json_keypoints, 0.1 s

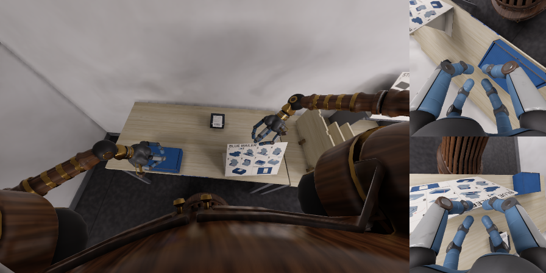R 442 -392 270, -28 55 -79, 88 47 2, 35, tips 0 -27 178, 27 -1 179, 0 27 179, -27 0 179. L 419 197 279, 16 -52 -84, -83 39 -40, 31, tips 0 26 179, 25 0 178, 0 -25 178, -25 0 179. Base. Camera 101 -11 1009, 49 -7 -87, -15 -99 0
{"right": {"points": [475.5, -458.0, 364.5, 418.4, -404.5, 269.5, 466.6, -378.8, 270.7], "thumb": [0.0, -27.3, 178.4], "index": [27.4, -0.5, 178.6], "middle": [0.0, 26.9, 179.0], "ring": [-27.3, 0.1, 178.9]}, "left": {"points": [400.4, 260.0, 379.0, 398.0, 207.2, 268.3, 440.8, 187.4, 288.8], "thumb": [0.0, 25.9, 179.0], "index": [25.2, 0.3, 178.3], "middle": [0.3, -25.1, 178.3], "ring": [-25.1, 0.3, 178.9]}, "base": [0.0, 0.0, 0.000]}

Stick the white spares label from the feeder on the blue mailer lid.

{"right": {"points": [483.6, -440.5, 391.5, 426.4, -386.8, 296.7, 474.4, -361.2, 297.9], "thumb": [0.0, -27.8, 178.8], "index": [27.7, -0.6, 178.7], "middle": [0.2, 26.7, 178.5], "ring": [-27.1, 0.1, 178.9]}, "left": {"points": [400.2, 260.0, 379.2, 397.8, 207.2, 268.4, 440.7, 187.3, 289.0], "thumb": [0.0, 25.8, 179.6], "index": [25.6, 0.3, 178.5], "middle": [0.3, -25.5, 178.5], "ring": [-25.3, 0.3, 178.7]}}
